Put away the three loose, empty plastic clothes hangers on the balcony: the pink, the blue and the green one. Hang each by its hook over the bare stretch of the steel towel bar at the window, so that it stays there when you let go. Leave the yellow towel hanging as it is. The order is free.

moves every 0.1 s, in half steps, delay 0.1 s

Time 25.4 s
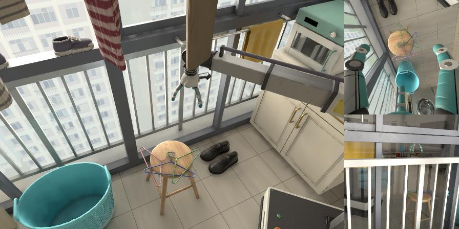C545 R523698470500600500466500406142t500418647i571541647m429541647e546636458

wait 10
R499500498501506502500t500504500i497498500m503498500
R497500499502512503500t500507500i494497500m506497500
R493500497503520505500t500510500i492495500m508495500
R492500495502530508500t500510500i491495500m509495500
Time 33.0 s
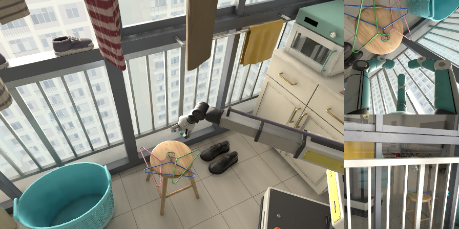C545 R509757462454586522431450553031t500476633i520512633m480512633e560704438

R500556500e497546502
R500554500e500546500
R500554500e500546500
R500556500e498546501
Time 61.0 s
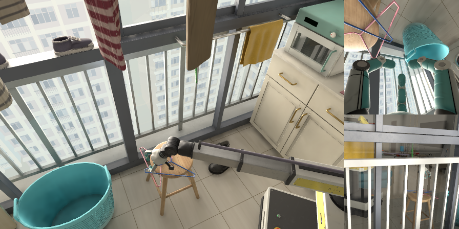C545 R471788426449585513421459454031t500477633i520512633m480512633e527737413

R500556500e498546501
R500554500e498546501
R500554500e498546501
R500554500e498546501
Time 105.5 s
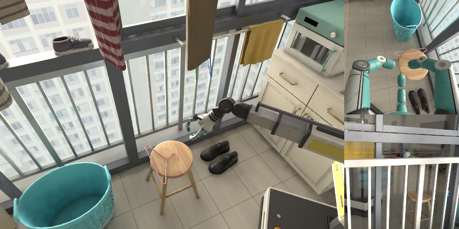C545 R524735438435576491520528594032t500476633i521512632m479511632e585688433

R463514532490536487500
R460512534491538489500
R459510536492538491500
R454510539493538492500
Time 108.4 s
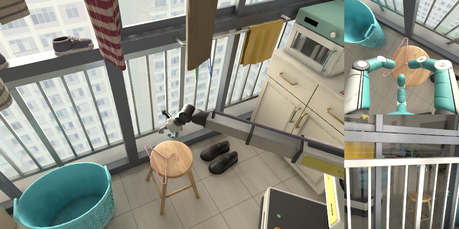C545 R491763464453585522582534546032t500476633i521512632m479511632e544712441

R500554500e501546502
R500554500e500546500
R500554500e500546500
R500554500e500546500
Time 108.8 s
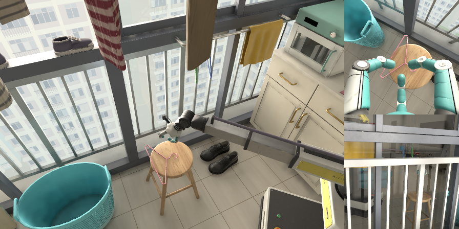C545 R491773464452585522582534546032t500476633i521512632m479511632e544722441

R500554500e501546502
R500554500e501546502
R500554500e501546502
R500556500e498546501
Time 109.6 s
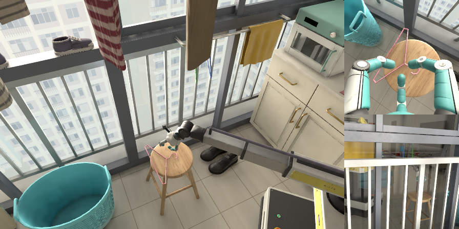C545 R491794464452585522582534546032t500476633i521512632m479511632e544742441

R500554500e501546502
R500554500e500546500
R500550500e503546501
R500544500e506546499
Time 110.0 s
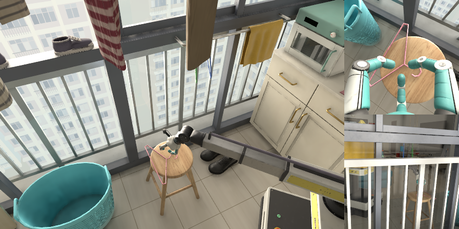C545 R491804464452585522582534546032t500476633i521512632m479511632e544752440

R502534499e506538499
R500522500e504524500
R500510500e500510500
hold
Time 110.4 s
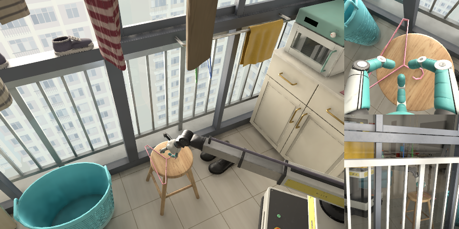C545 R491809464451584523582535546032t500476633i521512632m479511632e545758440

hold
hold
R498504501498500497500
R497512502494500490500
R495520503490500480500
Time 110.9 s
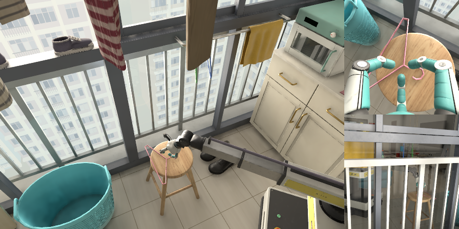C545 R491810464452585522582534546032t500476633i521512632m479511632e543758441

R494526501488500472500
R494528501486500469500
R494528501484500465500
R497524502481498465500
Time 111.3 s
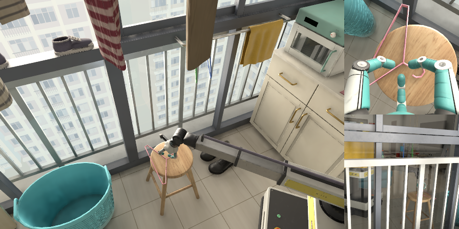C545 R491816464473596512588519543032t500476633i521512632m479511632e531758447

R498516501482498466500
R500510500485500472500
R499506498489500474500
R498502501491500482500
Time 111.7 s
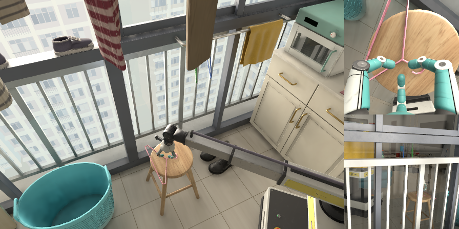C545 R491819464494600502591504542032t500476633i521512632m479511632e518758453

R498500501495500491500
R500500500498500497500
hold
hold
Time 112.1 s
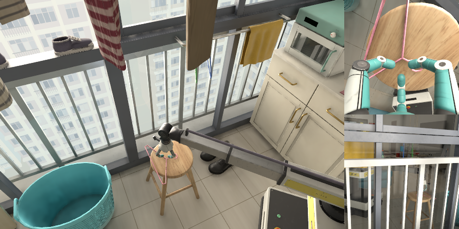C545 R491819464499600500591501542032t500476633i521512632m479511632e515758454

hold
R500504500
R500518500e500518500
R500536500e500534500
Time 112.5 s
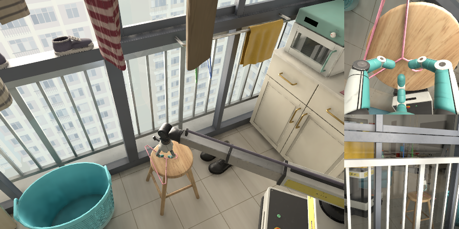C545 R491820464499600500591501542032t500476633i521512632m479511632e515759454

R500548500e500546500
R500550500e500548500
R500544500e500544500
R500530500e500530500
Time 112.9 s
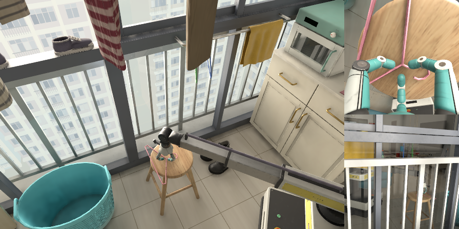C545 R491831464499600500591501542032t500476633i521512632m479511632e515769454

hold
hold
hold
hold
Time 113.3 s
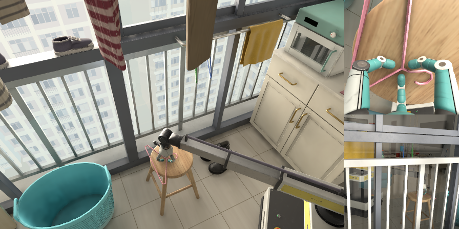C545 R491832464499600500591501542032t500476633i521512632m479511632e515770454

Rt500501500i499500500m501500500
Rt500505500i496498500m504498500
hold
Rt500504500i496498500m504498500
Rt500503500i496498500m504498500
Rt500503500i496498500m504498500
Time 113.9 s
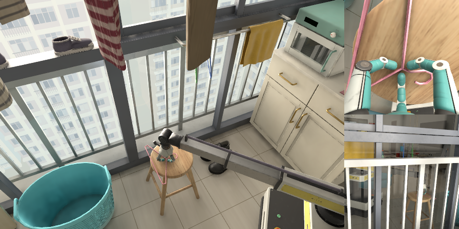C545 R491832464499600500591501542021t500482633i516510632m484509632e515770454

Rt500504500i496498500m504498500
Rt500504500i496497500m504498500
Rt500504500i496497500m504498500
Rt500504500i496497500m504498500
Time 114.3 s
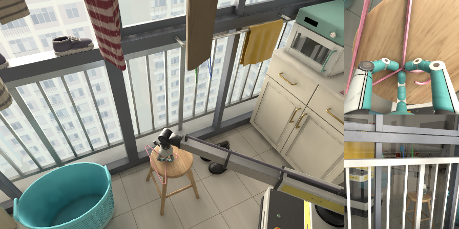C545 R491832464499600500591501542012t500486633i512507633m488507632e515770454

Rt500504500i496498500m504498500
Rt500505500i496498500m504498500
Rt500501498i497499498m502498498
Rt500506495i491495493m508495493
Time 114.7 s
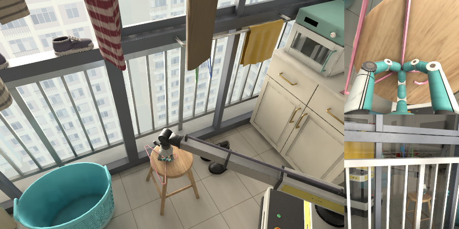C545 R491832464499600500591501542006t500489633i509505633m491506633e515770454

Rt500510491i486491486m514491487
Rt500513490i484490485m516490485
Rt500511492i486491487m514491487
Rt500508494i490493491m511494491
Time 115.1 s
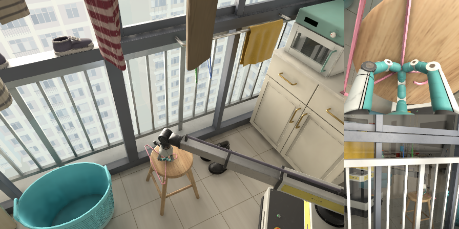C545 R491832464499600500591501542003t500490632i508505632m492505632e515770454

Rt500508495
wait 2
R500498500
R500492500
R500484500e500486500
R500476500e500478500
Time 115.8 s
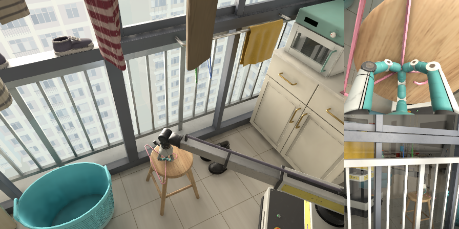C545 R491830464499600500591501542003t500490632i508505632m492505632e515769454

R500470500e500470500
R500462500e500462500
R500454500e500458500
R500446500e500454500
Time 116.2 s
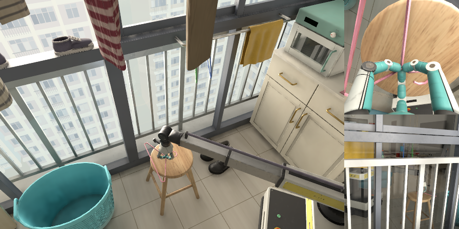C545 R491823464499600500591501542003t500490632i508505632m492505632e515761454

R500440500e501454502
R500438500e501454502
R500442500e501454502
R500440500e500454500
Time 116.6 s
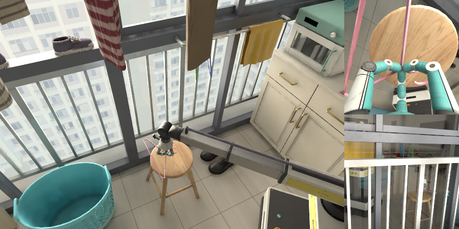C545 R491813464499600500591501542003t500490632i508505632m492505632e515751454

R500442500e500454500
R500438500e500454500
R500440500e500454500
R500440500e501454502
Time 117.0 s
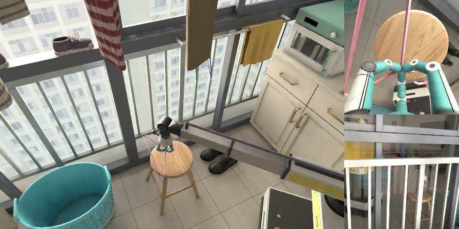C545 R491803464499600500591501542003t500490632i508505632m492505632e515741454

R500438500e501454502
R500438500e501454502
R501438502i490492491e500454500
R501442502e500454500
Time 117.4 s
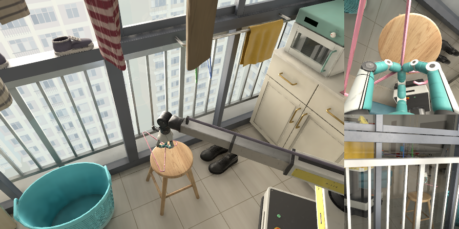C545 R491793464499600500591501542003t500490632i508505632m492505632e515731454

R500442500e500454500
R500442500e500454500
R500442500e500454500
R500438500e500454500
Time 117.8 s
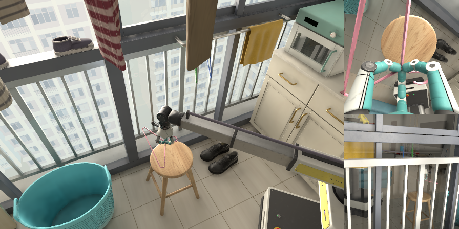C545 R491781464499600500591501542003t500490632i508505632m492505632e515721454

R502440499e500454500
R502440499e500454500
R500440500e500454500
R498440501e498454501
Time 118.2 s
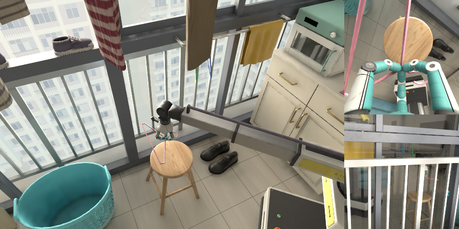C545 R491773464499600500591501542003t500490632i508505632m492505632e515711454

R500440500e500454500
R500440500e500454500
R500440500e500454500
R500440500e500454500
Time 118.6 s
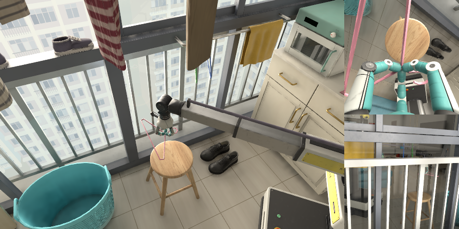C545 R491761464499600500591501542003t500490632i508505632m492505632e515701454

R500440500i491491491m511493491e500454500
R500446500e500454500
R500454500e500454500
R500464500e500464500
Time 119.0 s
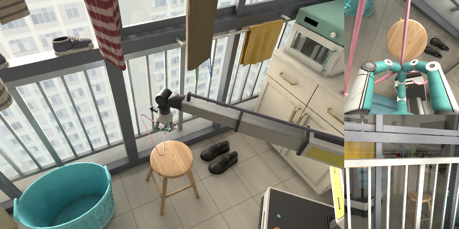C545 R491753464499600500591501542003t500490632i508505632m492505632e515691454

R500478500e500478500
R500490500e500490500
hold
hold
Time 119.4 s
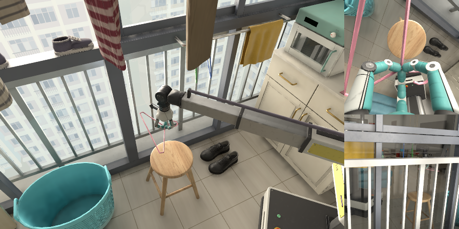C545 R491750464499600500591501542003t500490632i508505632m492505632e515688454

hold
R516500495
R535500488
R564498478498498501500
R586500472497494502500
